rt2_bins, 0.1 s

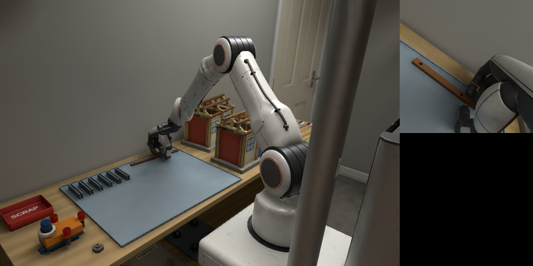R 758 -177 6, 0 0 -100, 100 -2 0, 11, tips 24 43 154, 25 90 156, 9 62 105, -14 58 93, -30 56 84. Base. Camera -208 623 616, 63 -69 -36, -73 -68 4

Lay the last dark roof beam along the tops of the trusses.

0 128 128 128 128 128 128 235 128 128 128 128 128 128 128 128 128 128 128 128 128 128 128 128 128 128
